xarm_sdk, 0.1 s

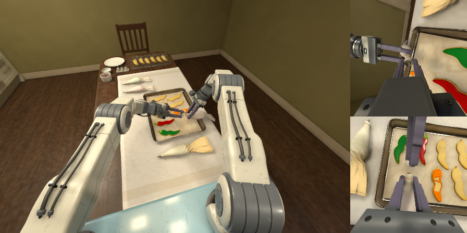R 822 -274 84, -1 50 -87, 100 3 0, 22. L 822 -225 109, 2 -88 -48, -28 46 -84, 22. Camera 237 -22 731, 67 -19 -72, -28 -96 0
right.set_servo_cartesian([822.2, -273.7, 83.7, 179.8, -29.9, 91.9])
right.set_gripper_position(233)
left.set_servo_cartesian([821.7, -224.6, 108.7, -119.8, -13.8, -170.7])
left.set_gripper_position(237)

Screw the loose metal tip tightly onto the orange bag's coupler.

right.set_servo_cartesian([822.2, -273.9, 83.9, 179.8, -29.8, 91.9])
right.set_gripper_position(170)
left.set_servo_cartesian([822.3, -237.2, 101.5, -119.6, -13.5, -170.7])
left.set_gripper_position(201)
